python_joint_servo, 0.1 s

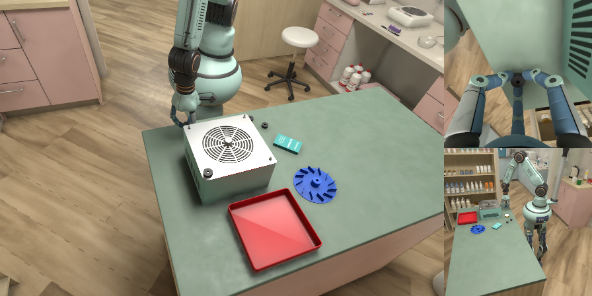R joints 125 35 124 8 23 3, -241 -328 906, 0 1 -100, -72 -70 0, 19, tips 0 -17 146, 15 8 146, -16 9 146. Torso joints 318. Base. Camera -414 -1019 1560, 29 61 -74, 93 -35 7
arm.servo_j([2.182, 0.615, 2.171, 0.145, 0.409, 0.055])
arm.gripper.move(0.019)
arm.move_thumb(0.000, -0.017, 0.146)
arm.move_index(0.015, 0.008, 0.146)
arm.move_middle(-0.016, 0.009, 0.146)
torso.move(0.318)
base.move(0.000, 0.000, 0.000)

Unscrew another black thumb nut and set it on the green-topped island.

arm.servo_j([2.183, 0.673, 2.173, 0.193, 0.344, 0.026])
arm.gripper.move(0.004)
arm.move_thumb(0.000, -0.006, 0.140)
arm.move_index(-0.002, 0.000, 0.137)
arm.move_middle(0.002, 0.000, 0.136)
